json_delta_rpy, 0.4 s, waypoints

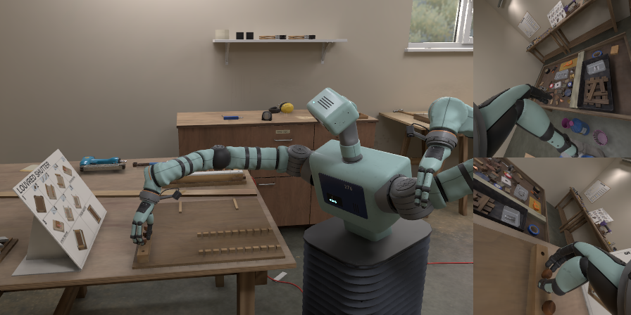R 760 -268 853, 0 0 -100, 90 44 0, 23, tips 13 21 105, 20 57 105, 6 57 105. L 343 374 1102, 0 -1 -100, -94 -34 0, 81, tips 13 10 103, 18 -89 104, 3 -90 105. Base. Camera 1198 809 1441, -57 -77 -28, -80 59 0

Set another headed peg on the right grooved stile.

{"right": {"position": {"x": -0.3, "y": 0.2, "z": 0.0}, "grip": 0.15, "thumb": {"thumb_x": 0.0, "thumb_y": 7.0, "thumb_z": 0.0}, "index": {"index_x": 0.0, "index_y": -4.0, "index_z": 0.0}, "middle": {"middle_x": 0.0, "middle_y": -5.0, "middle_z": 0.0}}, "left": {"position": {"x": -0.4, "y": 0.0, "z": 0.1}}}
